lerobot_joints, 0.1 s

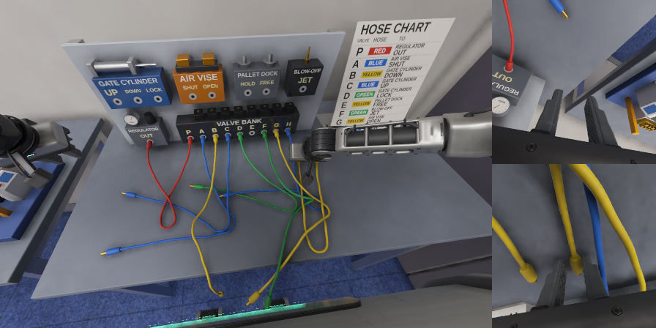R joints 75 49 -110 101 39 -54 84, 501 -247 16, 48 -7 -87, 14 99 0, 22. L joints 110 79 -121 120 60 -65 69, 449 380 178, 47 17 -87, -34 94 0, 30. Torso joints 467. Base. Head -7 52. Camera 115 -9 513, 61 -8 -79, -12 -99 0
{"right_j1.pos": 75.4, "right_j2.pos": 48.9, "right_j3.pos": -110.4, "right_j4.pos": 100.7, "right_j5.pos": 39.4, "right_j6.pos": -54.1, "right_j7.pos": 84.3, "right_grip.pos": 20, "left_j1.pos": 110.2, "left_j2.pos": 78.9, "left_j3.pos": -120.7, "left_j4.pos": 119.8, "left_j5.pos": 59.8, "left_j6.pos": -65.5, "left_j7.pos": 68.8, "left_grip.pos": 28, "t1.pos": 466.8, "forward.pos": 0.0, "left.pos": 0.0, "turn_left.pos": 0.0, "pan.pos": -7.0, "tilt.pos": 52.0}

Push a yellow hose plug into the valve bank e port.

{"right_j1.pos": 75.4, "right_j2.pos": 48.8, "right_j3.pos": -110.4, "right_j4.pos": 100.7, "right_j5.pos": 39.4, "right_j6.pos": -54.1, "right_j7.pos": 84.3, "right_grip.pos": 20, "left_j1.pos": 110.2, "left_j2.pos": 78.9, "left_j3.pos": -120.7, "left_j4.pos": 119.7, "left_j5.pos": 59.8, "left_j6.pos": -65.4, "left_j7.pos": 68.7, "left_grip.pos": 28, "t1.pos": 466.8, "forward.pos": 0.0, "left.pos": 0.0, "turn_left.pos": 0.0, "pan.pos": -7.0, "tilt.pos": 51.8}
